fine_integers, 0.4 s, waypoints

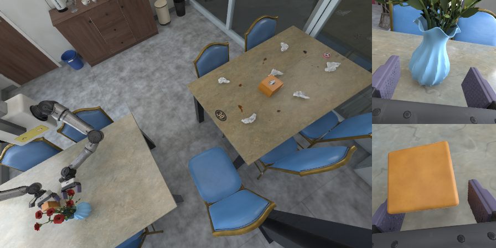R 556 -167 42, 77 5 -64, 7 -100 0, 94. L 616 59 132, 99 -11 -4, -11 -99 0, 94. Base. Camera 1135 883 1248, -42 12 -90, 52 85 -13
55611,-16740,4178,-28167,-991,-13178,9400,61601,5941,13162,22076,-1157,21251,9400,0,0,0

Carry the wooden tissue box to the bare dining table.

51020,-16838,8608,-28106,-1064,-13005,9400,52905,9289,14401,23522,-1067,19017,9400,-1,4,0
